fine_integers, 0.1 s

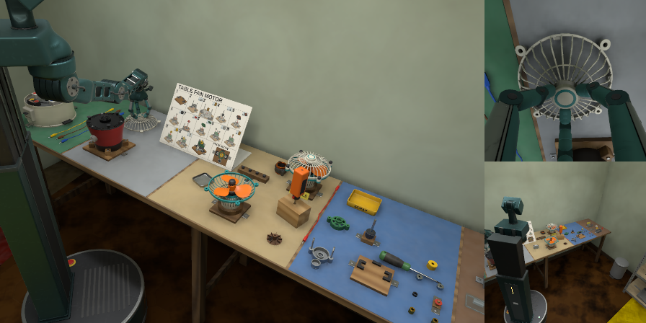R 330 576 858, 0 0 -100, 18 -98 0, 35, tips 0 -25 152, 23 13 152, -23 13 152. Base. Camera 301 -1178 1747, 28 78 -56, 96 -28 7
32996,57584,85827,31273,2822,16,3472,0,-2476,15178,2266,1308,15237,-2256,1303,15235,0,0,0

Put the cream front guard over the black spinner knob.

32947,57516,86110,31293,2824,3,1972,0,-1059,14526,265,208,14145,-264,107,14145,-23,0,-2
